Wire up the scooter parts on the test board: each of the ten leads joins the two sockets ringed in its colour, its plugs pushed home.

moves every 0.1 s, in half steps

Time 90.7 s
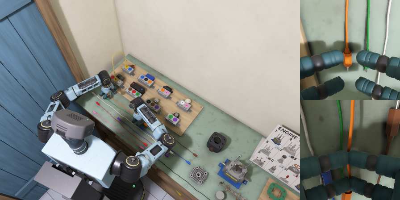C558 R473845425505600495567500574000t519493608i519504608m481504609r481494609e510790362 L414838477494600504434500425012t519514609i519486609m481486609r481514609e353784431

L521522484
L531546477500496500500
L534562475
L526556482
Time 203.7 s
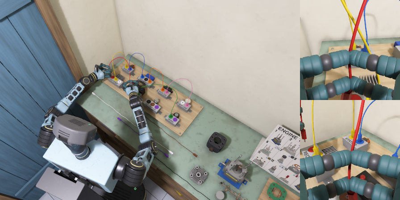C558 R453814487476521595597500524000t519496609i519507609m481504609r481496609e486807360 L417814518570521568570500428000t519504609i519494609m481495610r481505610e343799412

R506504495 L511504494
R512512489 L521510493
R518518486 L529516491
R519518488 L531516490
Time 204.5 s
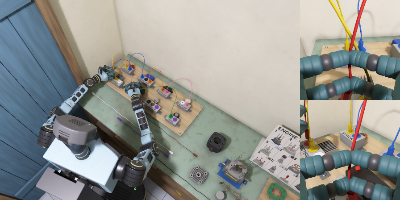C558 R456818485476521595597500524000t519496609i519507609m481504609r481496609e488808358 L423818517570521568570500428000t519504609i519494609m481495610r481505610e347801412

R501502497 L502502499
R501502497 L502502499
R501504497 L502502499
R499504498
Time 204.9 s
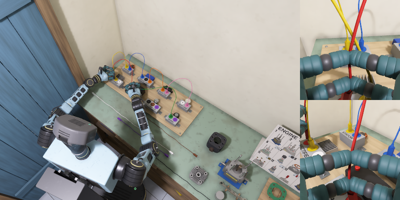C558 R457819485476521595597500524000t519496609i519507609m481504609r481496609e488808358 L423819518570521568570500428000t519504609i519494609m481495610r481505610e348801412

R499504498 L503502496
R500504500 L503502496
R502504499 L504504498
R502504499 L502504499
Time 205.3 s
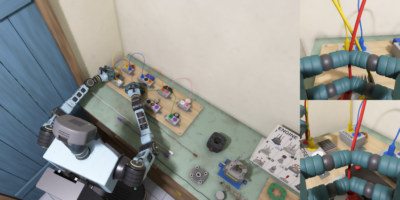C558 R456820486476521595597500524000t519496609i519507609m481504609r481496609e488808359 L423820518570521568570500428000t519504609i519494609m481495610r481505610e349802412

R504504498 L495504498
R507506496 L487504498
R509506495 L483504498
R508506494 L485504497
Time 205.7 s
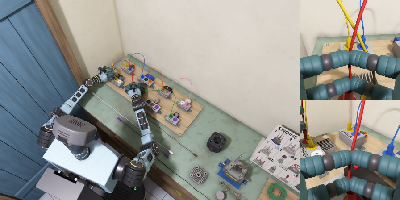C558 R457820485476521595597500524000t519496609i519507609m481504609r481496609e488808359 L421820518570521568570500428000t519504609i519494609m481495610r481505610e349802412

L490504498
hold
R504504498 L499500498
hold
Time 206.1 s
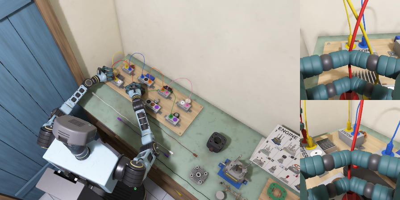C558 R458820485476521595597500524000t519496609i519507609m481504609r481496609e489808358 L420821518570521568570500428000t519504609i519494609m481495610r481505610e348802412

hold
hold
R502512499 L502506499
R501518502 L503514501
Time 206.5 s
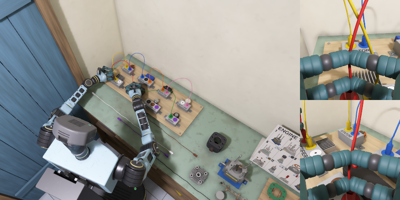C558 R458821485476521595597500524000t519496609i519507609m481504609r481496609e489808358 L420821518570521568570500428000t519504609i519494609m481495610r481505610e348802412

R500522500 L501518502
R501520497 L497518499
R504522498 L499518498
R505524502 L501520497
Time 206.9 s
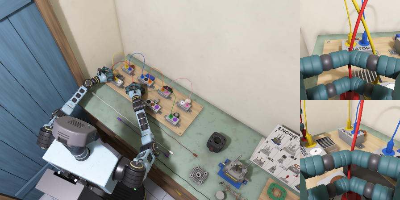C558 R458822485476520595597500524000t519496609i519507609m481504609r481496609e488808359 L420822518570520568570500428000t519504609i519494609m481495610r481505610e350803411

R505526504 L503520501
R503528505 L502520504
R502522504 L502520504i500524470m500525468r500475467
R502524504 L501522502t500483483i500523473m500523471r500476470
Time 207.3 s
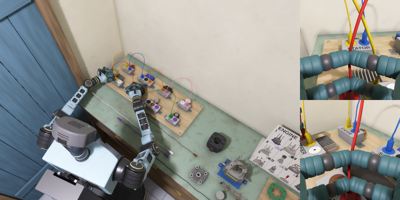C558 R458823485476520595597500524000t519496609i519507609m481504609r481496609e488807360 L420823518570520568570500428000t519504609i519494609m481495610r481505610e351804411

R502524504 Lt500485485i500522477m500522475r500478474
Lt500486488i500520480m500520479r500479478
Lt500487489i500518483m500519482r500481481
Lt500489491i500516486m500517485r500483484
Lt500491493i500514489m500514488r500486487
Lt500492495i500511492m500512491r500488490
R502518504 L499516503t500494496i500509494m500509494r500491493
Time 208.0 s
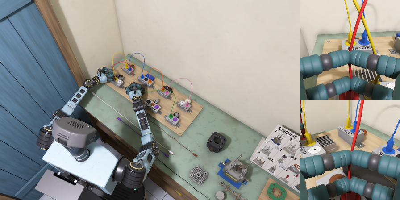C558 R458823485476520595597499524000t519496609i519507609m481504609r481496609e488807360 L420823518570520568570500428000t519505610i519493610m481495610r481506610e351804411

R503508501 L501506502t500496497i500506496m500506496r500494495
R502500499 L503500501i500506496
R500496500 L502494499r500493495
R501494497 L501492497t500495497
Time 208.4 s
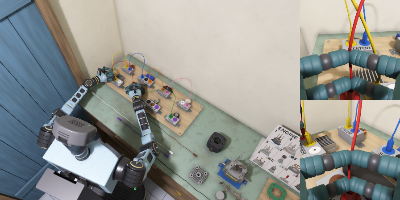C558 R458823485476521595597500524000t519496609i519507609m481504609r481496609e488808359 L420823518570521568570500428000t519505610i519493610m481495610r481507611e350803411

R501492497 L502492495i500507494m500507495r500492494
L502492495t500494496i500508494r500491494
Rt500517482i500476471m500476470r500524470 Lm500508494r500490493
Rt500515485i500478476m500478475r500522475 Lt500494495i500509493
Li500510493m500509493r500489492
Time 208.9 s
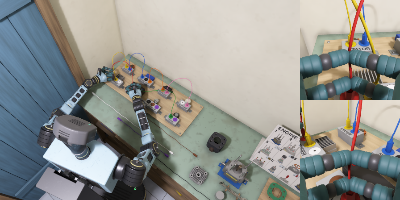C558 R458822485476521595597500524000t519496609i519507609m481505609r481496609e488808358 L420822518570521568570500428000t519505610i519493610m481495610r481506611e348803411

R500496496t500517482i500476472m500477471r500523471 L501496497t500493494i500510492m500510492
Rt500518480i500475469m500475468r500525468 Li500511491r500488491
Lt500492494m500511491
Rr500524469 Lr500487490
Rt500512486i500480478m500481478r500519478 Lt500496496i500507494m500506494r500492493
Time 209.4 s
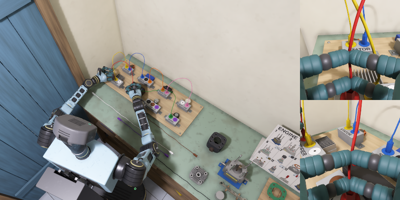C558 R458822485476521595597500524000t519496609i519507609m481504609r481496609e488808358 L420822518570521568570500428000t519505610i519493610m481495610r481506611e348803411

Rt500500495i500494492m500496492r500504492 Lt500504498i500499497m500498497r500501496
Rt500490500i500506499m500508499r500492499 Lt500509499i500493499m500491499r500507498
Rt500489501i500509501m500510500r500490500 Lt500510500i500492500m500491500r500509499
Rt500490502i500510502m500510501r500489501 Lt500507501
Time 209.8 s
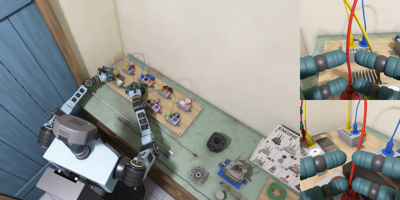C558 R458822485476521595597500524008t519487609i519511608m481511609r481489608e488808358 L420822518570521568570500428010t519513609i519487609m481488609r481512609e348803411

Rt500496501i500505501r500493501 Lt500503500i500497500
Rm500502500r500498500 Lr500501500
R502498495t500501500r500501500e511494503 L499496494
R505482475m500499500e519504485 L486480482e465488498
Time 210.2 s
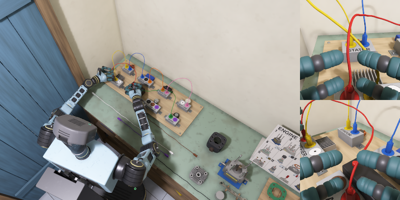C558 R458822485476521595597500524014t519485609i519515609m481515609r481485609e489808358 L420822518570521568570500428013t519515609i519486609m481485609r481515609e348803411

R510464454499498498500e533512469 L473464467500498504500e431478493
R510454438490490494500 L467454450503498519500e410464493
R507450431483480489500 L471450441504498534500
R502454422472470481500 L476454433506496551500
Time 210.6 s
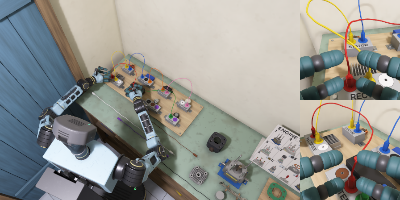C558 R459814475472528592595497530013t519485609i519515609m481515609r481486609e498809353 L415815510567528569570510429013t519515609i519486609m481485609r481515609e335798409

R501458411465464476500 L477456431504492563500
R498466397459460469500 L473462426501490572500
R495470387458458468500 L470466421496492574500
R494476377458460463500 L471474414490498575500
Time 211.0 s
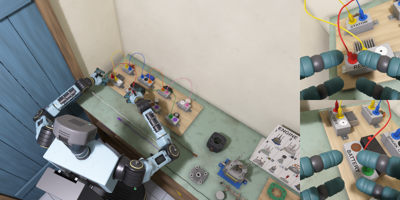C558 R459809458460552575585491551013t519485609i519515609m481515609r481486609e514798351 L410809497547552571563537432013t519515609i519486609m481485609r481515609e329796407

R494482372457462461500 L471482407482506573500
R496492367455468461500 L470492400474516570500
R495498365455472461500e532448501 L470500396467524567500
R496504367457478461500e526454502 L472506395464532560500
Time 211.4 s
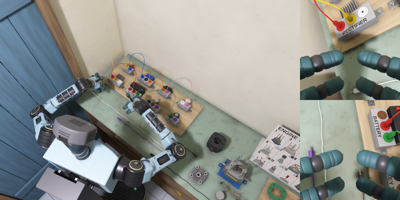C558 R458808435464577553572487568013t519485609i519515609m481515609r481486609e522789349 L405809480527576559539547421013t519515609i519486609m481485609r481515609e326789411

R497510369457482461500 L474512394461540554500
R499516377458486463500 L476516398461548550500
R498520384460490467500 L476518402462554545500
R501524394463494468500 L477522408464558539500
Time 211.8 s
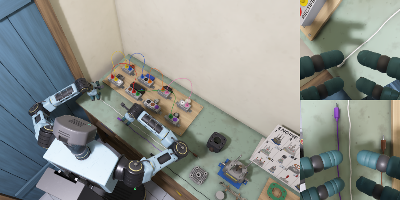C558 R458811415478592532564489576013t519485609i519515609m481515609r481486609e525784349 L401812463516592535503535407013t519515609i519486609m481485609r481515609e326785413

R500528401464498469500 L479524412464562535500
R501532407465500471500 L480528418468564533500
R501534416464500474500e491490521 L478530423469566532500
R502534427467500476500e493480522 L479530434474562527500
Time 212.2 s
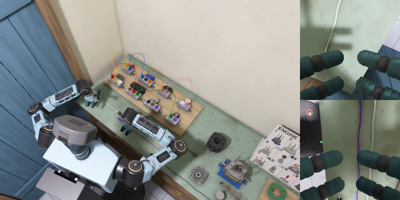C558 R458816400492599515563493577013t519485609i519515609m481515609r481486609e524783352 L397817451508598516468518407013t519515609i519486609m481485609r481515609e325784413

R502534440469500480500e494474523 L482530444479556525500
R502532452473500483500e494472523 L487528457484546522500
R501530463479498486500e495474521 L490526467490534519500
R500526475486498491500e497478515 L493524479494522514500
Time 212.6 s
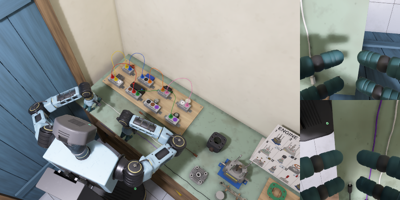C558 R459822391503600499562499578013t519485609i519515609m481515609r481486609e523778355 L394822443498600505442503419013t519515609i519486609m481485609r481515609e326784413

R501524484e501484506 L494522485
R502516490e501490502 L497516490
Re501492502
hold
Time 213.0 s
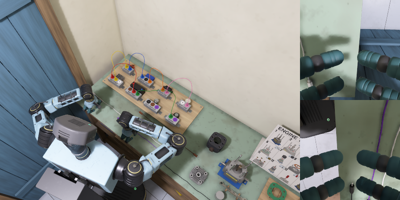C558 R459826389505600496562500579013t519485609i519515609m481515609r481486609e523776356 L393825441495600504438500422013t519515609i519486609m481485609r481515609e326785413

R501500497500500500500
hold
hold
R499498498
hold
L500500500
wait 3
B500499500
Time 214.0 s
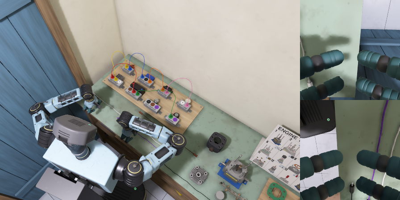C558 R459825390505600496562500579013t519485609i519515609m481515609r481486609e523776356 L393825441495600504438500422013t519515609i519486609m481485609r481515609e326785413

B498494500
B496486500
R503500494500500500500 B494477500
B492469500
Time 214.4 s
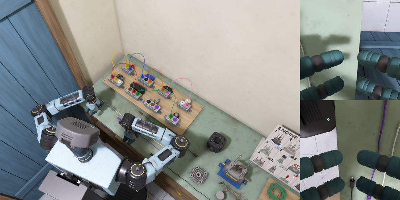C558 R463825386506600496562500579013t519485609i519515609m481515609r481486609e528776352 L397826438495600504438500422013t519515609i519486609m481485609r481515609e331785409

B490461500
B488455499
B486449499
B485444500
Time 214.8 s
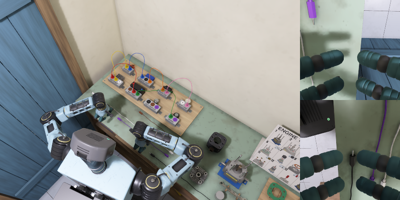C558 R479826374506600496562500579013t519485609i519515609m481515609r481486609e543776340 L414825426495600504438500422013t519515609i519486609m481485609r481515609e346785397

B484440500
B483436500
B482434499
B482433499
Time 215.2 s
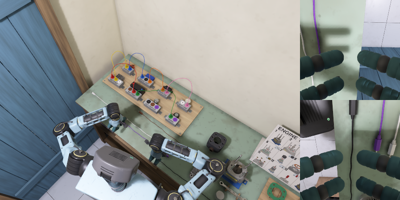C558 R505826353506600496562500579013t519485609i519515609m481515609r481486609e566776322 L439825405495600504437500422013t519515609i519486609m481485609r481515609e369785379

B482433499
B482433500
B482435500
B483439500
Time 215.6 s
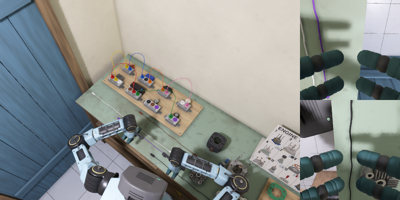C558 R528826335505600496562500579013t519485609i519515609m481515609r481486609e589776303 L463825387494600504437500422013t519515609i519486609m481485609r481515609e392785361

B485443500
B486448499
B488453499
B489460500
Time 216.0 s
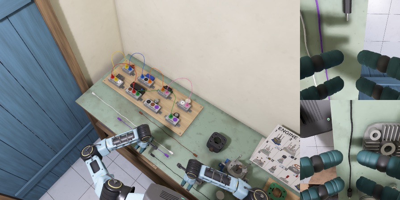C558 R546826320505600496562500578013t519485609i519515609m481515609r481486609e608776288 L481825373494600504437500422013t519515609i519486609m481485609r481515609e411785346

L497500499 B491467500
B493475500
B496483500
B498492500
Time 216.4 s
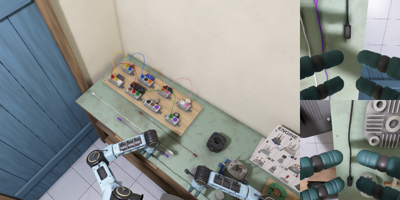C558 R554826314505600496562500578013t519485609i519515609m481515609r481486609e617776281 L489825366494600504437500422013t519515609i519486609m481485609r481515609e421785338

hold
hold
R497498499
hold
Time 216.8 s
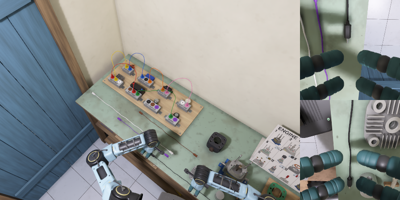C558 R553825314506600496562500578013t519485609i519515609m481515609r481486609e618776280 L488825367495600504437500422013t519515609i519486609m481485609r481515609e421785338

hold
hold
hold
L503502496
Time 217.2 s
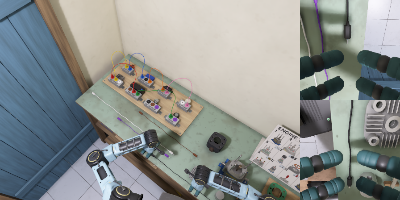C558 R554825314506600496562500578013t519485609i519515609m481515609r481486609e618776280 L489825366495600504437500422013t519515609i519486609m481485609r481515609e421785338

L514514488
L530530475
L545552465500502500500
L552568461
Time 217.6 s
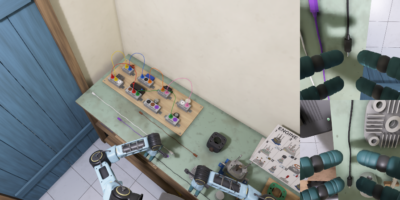C558 R554825314506600496562500578013t519485609i519515609m481515609r481486609e618776280 L493830363494600504437500422013t519515609i519486609m481485609r481515609e424788338

L547576464500504500500
L537576472
L523568479
L514556488
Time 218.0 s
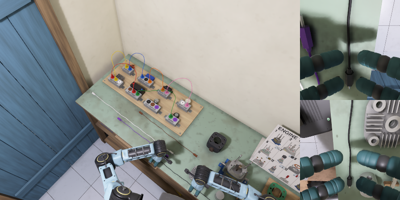C558 R554825314506600496562500578013t519485609i519515609m481515609r481486609e618776280 L500844358494600504436499423013t519515609i519486609m481485609r481515609e429795337

L505542493
L501532497
L501522497
L499514498
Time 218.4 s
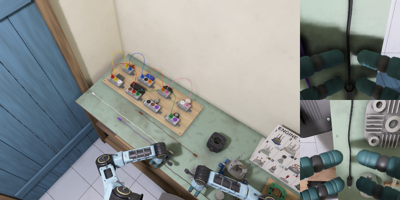C558 R554825314506600496562500578013t519485609i519515609m481515609r481486609e618776280 L500850358494600504436499423013t519515609i519486609m481485609r481515609e430797336

hold
L499502498
Lt500499501
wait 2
Lt500495501i500504501m500505500r500495501
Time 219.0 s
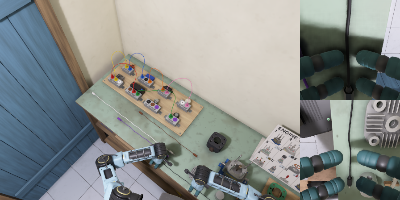C558 R554825314506600496562500578013t519485609i519515609m481515609r481486609e618776280 L500850358495600504436500423012t519514609i519486609m481485609r481515609e429797336

Lt500495500r500495500
Lt500495500i500505500r500495500
Lt500495500i500505500m500505500r500495500
Lt500495501i500505501m500505500r500495500
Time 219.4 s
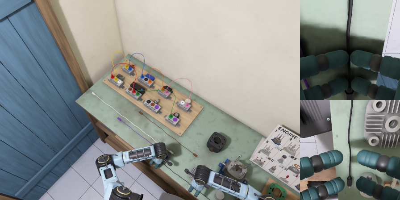C558 R554825314506600496562500578013t519485609i519515609m481515609r481486609e618776280 L500850358495600504436500423000t519507609i519492608m481491609r481509609e429797336

Lt500496501i500504501m500505500r500495500
Lt500495501i500505501m500505500r500495500
Lt500495499m500506499r500494499
Lt500495499i500506499m500507499r500494499
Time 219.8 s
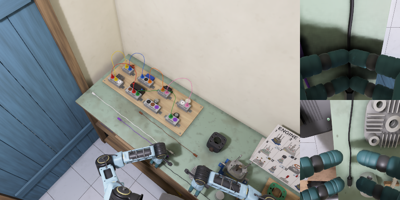C558 R554825314506600496562500578013t519485609i519515609m481515609r481486609e618776280 L500850358495600504436500423000t519505611i519493610m481493611r481507611e429797336

Lt500495496i500507495m500507494r500493494
Lt500488489i500518484m500518482r500482483
Lt500482481i500525471m500525468r500475469
R489504506 L499498498t500481478i500526467m500526465r500474465
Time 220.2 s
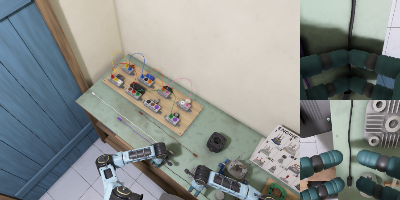C558 R554826314506600496562500578013t519485609i519515609m481515609r481486609e618776280 L500850358495600504436500423000t519504610i519493610m481495610r481505610e429797336

R474512518 L497486499r500475467
R455520535 L491476505m500525467
R438528550 L479470516t500482480
R429534558 L455474535
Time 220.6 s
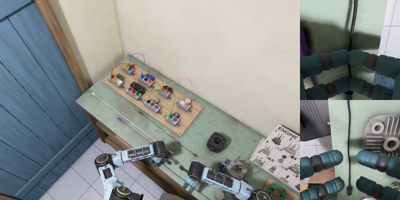C558 R546829321506600495562500578013t519485609i519515609m481515609r481486609e612778286 L498847360495600504436500423000t519504609i519493610m481495610r481505610e428795336

R425536560502502499500 L427480559
R433532553 L407488576
R444526543503502501500 L395492584
R455520535 L392496586
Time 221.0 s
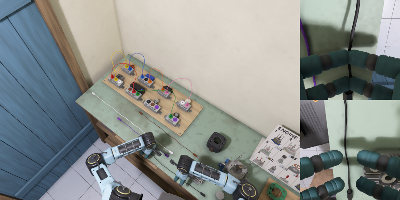C558 R536834329506600495563500578013t519485609i519515609m481515609r481486609e600781295 L485845371495600504436500423000t519504609i519493610m481495610r481505610e419789335

R465516528 L392498586
R471514522 L399498582
R477512517 L409498572
R482508514 L425500560
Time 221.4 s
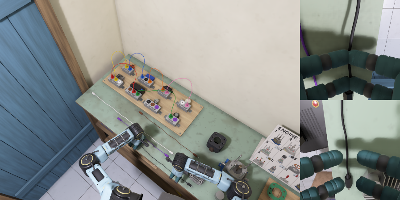C558 R530837334506600495563500578013t519485609i519515609m481515609r481486609e593782298 L467845385495600503436499423000t519504609i519493610m481495610r481505610e413783333

R489506508 L439500548503500501500
R492504506 L455498535
R495502503 L469498523
L481498512
